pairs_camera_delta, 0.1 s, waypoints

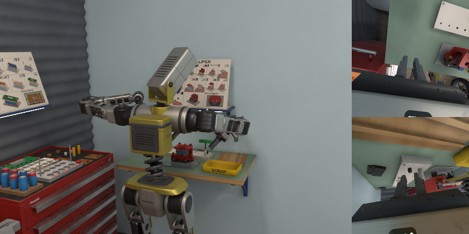R 216 182 2051, -66 75 5, 14 19 -97, 21. L -200 84 1985, 7 94 32, 93 6 -37, 17. Base. Camera 651, -1 -98 -20

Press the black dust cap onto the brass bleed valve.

R: position x=-10 y=+15 z=+3 rotation rx=-0.2 ry=-0.2 rz=-0.1 | L: position x=+1 y=+0 z=+0 grip=-1 | base forward=+0 left=+0 turn_left=+0.0
